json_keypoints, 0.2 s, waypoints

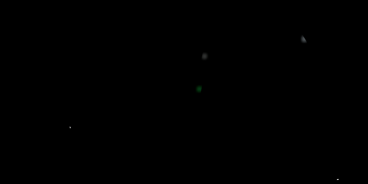R 678 -558 1282, 58 -58 -57, -70 -71 0, 40. Camera -147 -634 2318, 61 52 -60, 65 -76 0
{"arm": {"points": [608.2, -488.5, 1351.1, 699.3, -536.5, 1282.4, 657.0, -579.0, 1282.3]}}

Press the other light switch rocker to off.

{"arm": {"points": [588.0, -467.9, 1359.9, 693.1, -501.7, 1291.3, 622.6, -572.6, 1291.1]}}
